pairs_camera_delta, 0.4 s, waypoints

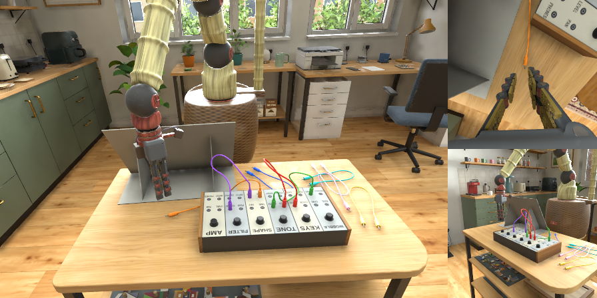R -191 120 770, 5 87 49, 52 39 -76, 26. Base. Camera 576, -4 -88 -48

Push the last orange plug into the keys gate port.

position x=+33 y=+52 z=+33 rotation rx=+0.2 ry=+7.1 rz=+4.2 | base forward=+0 left=+0 turn_left=+0.0
